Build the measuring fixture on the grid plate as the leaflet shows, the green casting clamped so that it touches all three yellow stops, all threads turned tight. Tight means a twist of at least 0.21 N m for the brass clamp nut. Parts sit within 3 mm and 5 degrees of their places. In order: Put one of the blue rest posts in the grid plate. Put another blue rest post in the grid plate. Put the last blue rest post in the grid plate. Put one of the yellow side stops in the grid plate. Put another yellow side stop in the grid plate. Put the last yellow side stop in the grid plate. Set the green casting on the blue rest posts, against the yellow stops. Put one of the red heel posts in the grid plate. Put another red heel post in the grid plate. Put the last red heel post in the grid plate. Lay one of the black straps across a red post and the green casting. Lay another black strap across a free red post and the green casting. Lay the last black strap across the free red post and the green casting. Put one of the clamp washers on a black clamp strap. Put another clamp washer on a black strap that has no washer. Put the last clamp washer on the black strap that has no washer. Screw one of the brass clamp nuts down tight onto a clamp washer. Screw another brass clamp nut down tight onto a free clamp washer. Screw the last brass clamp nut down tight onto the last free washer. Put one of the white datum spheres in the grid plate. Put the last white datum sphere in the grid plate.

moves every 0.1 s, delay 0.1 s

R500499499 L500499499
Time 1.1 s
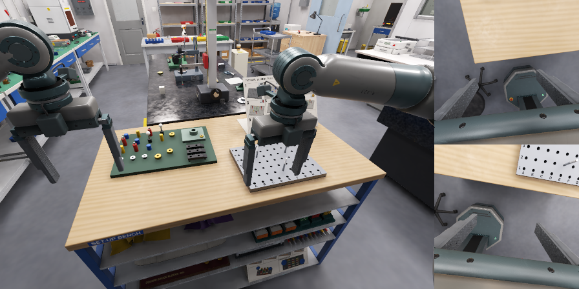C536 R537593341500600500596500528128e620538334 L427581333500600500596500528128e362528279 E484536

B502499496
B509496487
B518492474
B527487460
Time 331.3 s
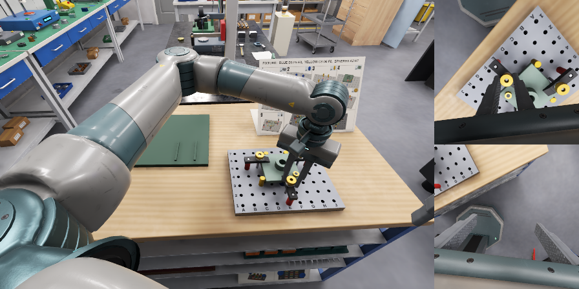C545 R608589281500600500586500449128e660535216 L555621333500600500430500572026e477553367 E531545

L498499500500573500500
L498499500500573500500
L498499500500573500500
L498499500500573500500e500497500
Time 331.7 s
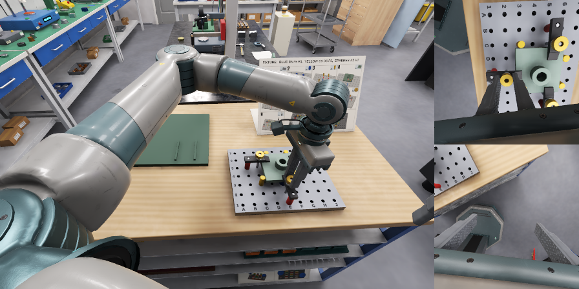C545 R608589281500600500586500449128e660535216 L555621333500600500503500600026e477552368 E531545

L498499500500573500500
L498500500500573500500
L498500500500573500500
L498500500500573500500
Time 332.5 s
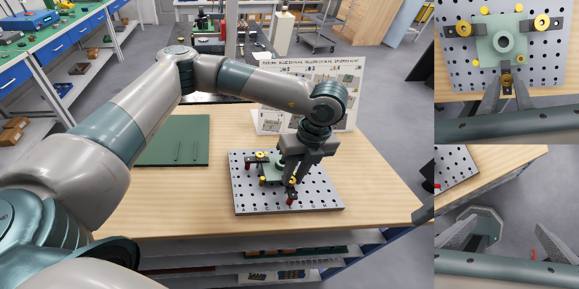C545 R608590281500600500586500449128e660536216 L555621333500600500600500493026e477553368 E531545

L498500500500573500500
L498500500500573500500
L498500500500573500500
L498500500500573500500
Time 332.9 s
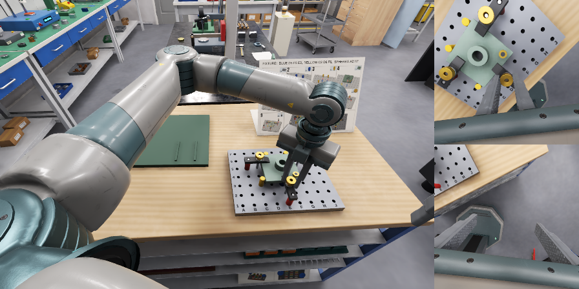C545 R608590281500600500586500449128e660536216 L554622333500600500565500424026e476553368 E531545

L498500500500573500500
L498500500501571500500
L499500500501555500500e501496501
L499500500500533500500
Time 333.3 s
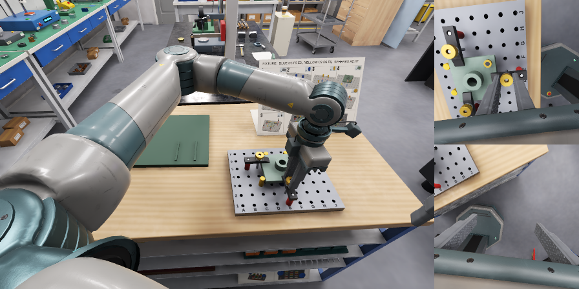C545 R608590281500600500586500449128e660536216 L554622333500600500494500400026e476553368 E531545

hold
hold
hold
hold
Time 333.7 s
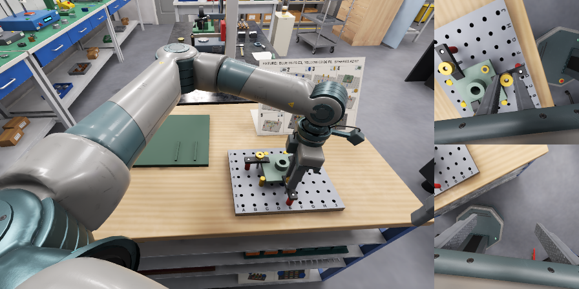C545 R608590281500600500586500449128e660536216 L555622333500600500482500402026e477552368 E531545

L498499500500501500510
hold
L498499500500499500500
L499499499501482500500
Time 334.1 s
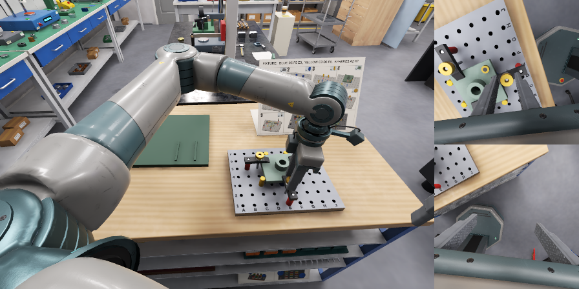C545 R608590281500600500586500449128e660536216 L554622334500600500481500402036e477551367 E531545

L499499499501460500500
L499499499500442500500
L499499500500432499500
L499499500500429499500
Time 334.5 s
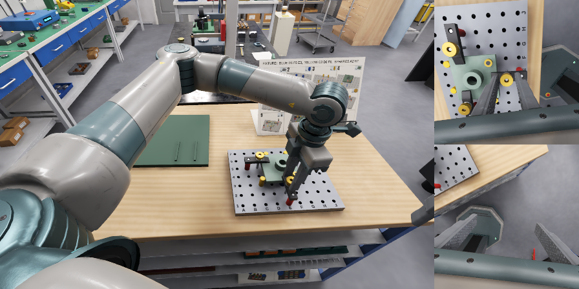C545 R608590281500600500586500449128e660536216 L554622333500600500533500405036e477552368 E531545

L499499500500428500500
L499499499500427500500
L499499499500427500500
L498499499500427500500e500501500
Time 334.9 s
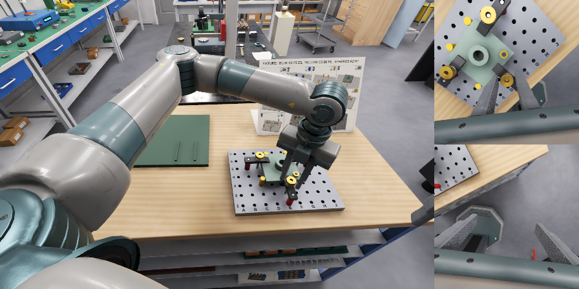C545 R608590281500600500586500449128e660536216 L555622333500600500590500457036e477553367 E531545

L498499500500427499500
L498500500500427499500
L498500500500427499500
L499499499500427500500e501500500
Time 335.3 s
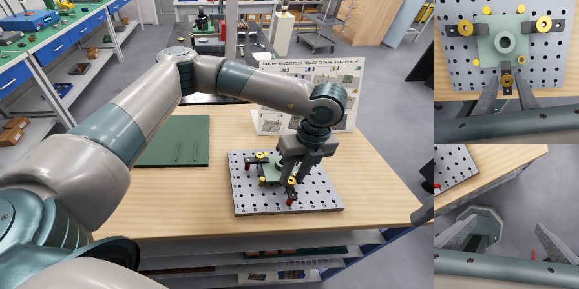C545 R608590281500600500586500449128e660536216 L554622334500600500594500535036e477554368 E531545

L499499499500427500500
L499499499500428500500
L499499500500428500500
L499499500500427499500
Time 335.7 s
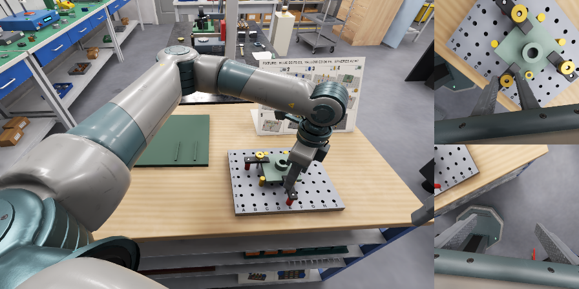C545 R608590281500600500586500449128e660536216 L554622333500600500540500592036e477553367 E531545

L498499500500427499500
L498499500500427500500e500501500
L498499499500427500500
L499500499500427500500
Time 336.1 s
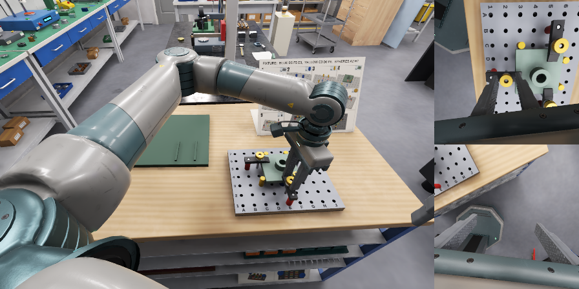C545 R608590281500600500586500449128e660536216 L554622334500600500462500592036e477554367 E531545

L499500499500427500500
L499500499500427500500
L499499500500427500500e500501500
L499499500500427500500
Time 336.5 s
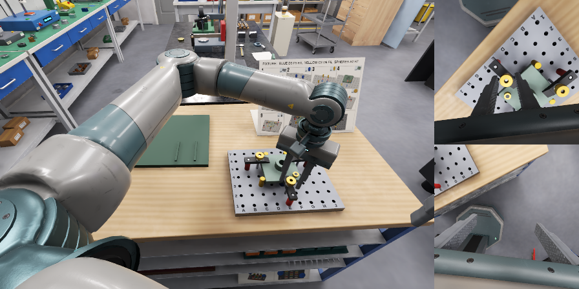C545 R608590281500600500586500449128e660536216 L554622333500600500407500536036e477555367 E531545

L499499500500427500500
L498499499500428500500
L498499499501429500500e501499500
L499499499501445500500
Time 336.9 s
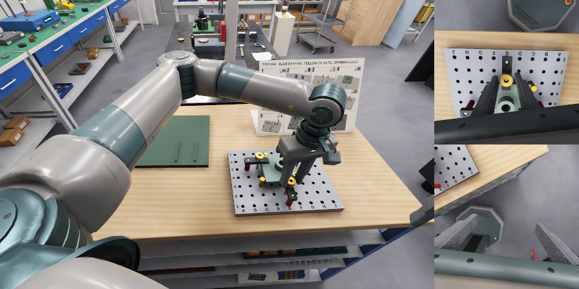C545 R608591281500600500586500449128e660536216 L554623333500600500409500459036e477555367 E531545

L499499500
L499499500500485500500
hold
hold
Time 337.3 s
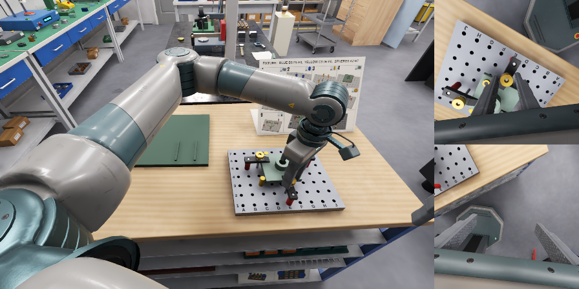C545 R608590281500600500586500449128e660536216 L554622334500600500424500435036e477554367 E531545

L498499499
hold
L499499499500500500464
hold
hold
